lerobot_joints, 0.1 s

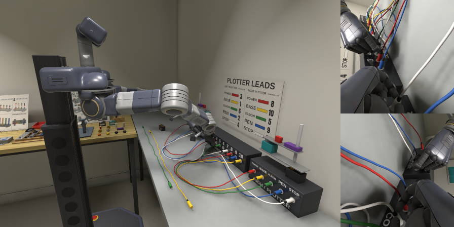R joints 29 94 -123 65 -25 22 71, 659 -108 45, 57 -2 -82, -1 100 -3, 3, tips 18 33 107, 19 57 107, 7 45 63, -10 43 55, -22 42 51. L joints 30 78 -97 64 104 -34 -80, 663 81 43, 57 3 -82, 0 100 3, 4, tips 18 -33 107, 18 -59 108, 6 -45 62, -10 -43 56, -22 -42 51. Torso joints 525. Base. Camera 153 -912 486, 29 92 -27, 95 -30 -1
{"right_j1.pos": 28.5, "right_j2.pos": 93.7, "right_j3.pos": -123.3, "right_j4.pos": 65.1, "right_j5.pos": -25.3, "right_j6.pos": 22.4, "right_j7.pos": 71.1, "right_grip.pos": 3, "right_thumb_x.pos": 18.2, "right_thumb_y.pos": 33.2, "right_thumb_z.pos": 107.1, "right_index_x.pos": 19.2, "right_index_y.pos": 57.5, "right_index_z.pos": 107.3, "right_middle_x.pos": 6.7, "right_middle_y.pos": 44.9, "right_middle_z.pos": 62.8, "right_ring_x.pos": -9.8, "right_ring_y.pos": 43.4, "right_ring_z.pos": 55.4, "right_little_x.pos": -22.1, "right_little_y.pos": 42.4, "right_little_z.pos": 50.9, "left_j1.pos": 30.2, "left_j2.pos": 77.9, "left_j3.pos": -97.1, "left_j4.pos": 63.9, "left_j5.pos": 104.1, "left_j6.pos": -34.0, "left_j7.pos": -80.5, "left_grip.pos": 4, "left_thumb_x.pos": 18.3, "left_thumb_y.pos": -33.4, "left_thumb_z.pos": 106.7, "left_index_x.pos": 18.4, "left_index_y.pos": -58.9, "left_index_z.pos": 107.8, "left_middle_x.pos": 6.2, "left_middle_y.pos": -45.1, "left_middle_z.pos": 62.5, "left_ring_x.pos": -10.2, "left_ring_y.pos": -43.2, "left_ring_z.pos": 56.2, "left_little_x.pos": -22.2, "left_little_y.pos": -41.5, "left_little_z.pos": 50.9, "t1.pos": 525.3, "forward.pos": 0.0, "left.pos": 0.0, "turn_left.pos": 0.0}

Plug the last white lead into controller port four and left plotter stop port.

{"right_j1.pos": 28.9, "right_j2.pos": 94.1, "right_j3.pos": -124.3, "right_j4.pos": 67.2, "right_j5.pos": -25.3, "right_j6.pos": 20.9, "right_j7.pos": 72.1, "right_grip.pos": 7, "right_thumb_x.pos": 18.5, "right_thumb_y.pos": 31.4, "right_thumb_z.pos": 107.6, "right_index_x.pos": 18.6, "right_index_y.pos": 60.8, "right_index_z.pos": 106.8, "right_middle_x.pos": 6.7, "right_middle_y.pos": 44.9, "right_middle_z.pos": 62.9, "right_ring_x.pos": -10.1, "right_ring_y.pos": 43.4, "right_ring_z.pos": 55.6, "right_little_x.pos": -21.8, "right_little_y.pos": 42.4, "right_little_z.pos": 51.2, "left_j1.pos": 30.5, "left_j2.pos": 78.4, "left_j3.pos": -96.9, "left_j4.pos": 64.4, "left_j5.pos": 105.2, "left_j6.pos": -37.0, "left_j7.pos": -79.1, "left_grip.pos": 7, "left_thumb_x.pos": 19.3, "left_thumb_y.pos": -31.0, "left_thumb_z.pos": 106.7, "left_index_x.pos": 18.4, "left_index_y.pos": -61.0, "left_index_z.pos": 107.8, "left_middle_x.pos": 6.2, "left_middle_y.pos": -45.1, "left_middle_z.pos": 62.6, "left_ring_x.pos": -10.3, "left_ring_y.pos": -43.2, "left_ring_z.pos": 56.2, "left_little_x.pos": -21.9, "left_little_y.pos": -41.5, "left_little_z.pos": 51.0, "t1.pos": 525.2, "forward.pos": 0.0, "left.pos": 0.0, "turn_left.pos": 0.0}
